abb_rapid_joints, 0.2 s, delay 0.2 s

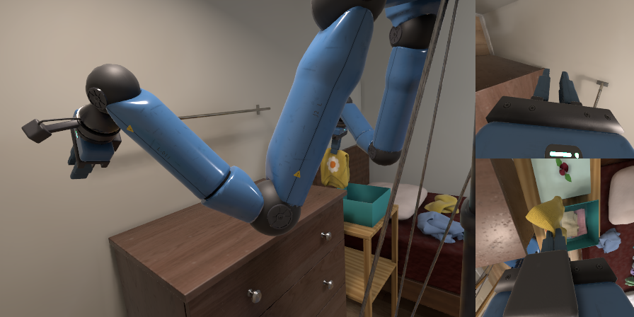R joints 38 13 116 3 -113 -36, 441 -486 329, 25 -14 -96, -2 -99 13, 6. L joints 52 18 122 35 -94 -130, 493 542 478, 81 12 -58, 59 -15 79, 22. Torso joints 813. Base. Camera -110 684 558, 70 -69 -18, -71 -70 -10
T_ROB_R: MoveAbsJ [38.2,13.1,115.8,3.0,-112.6,-36.5], vmax, fine, tool0;
T_ROB_R: g_MoveTo 5.5;
T_ROB_L: MoveAbsJ [52.2,18.5,122.1,34.8,-94.2,-129.8], vmax, fine, tool0;
T_ROB_L: g_MoveTo 22.0;
Set_torso [813.1];
Set_base [0.0,0.0,0.0];

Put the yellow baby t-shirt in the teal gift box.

T_ROB_R: MoveAbsJ [42.3,10.2,115.8,2.0,-111.9,-41.5], vmax, fine, tool0;
T_ROB_R: g_MoveTo 7.2;
T_ROB_L: MoveAbsJ [52.2,18.5,122.1,34.7,-94.2,-129.8], vmax, fine, tool0;
Set_base [0.0,0.1,0.0];
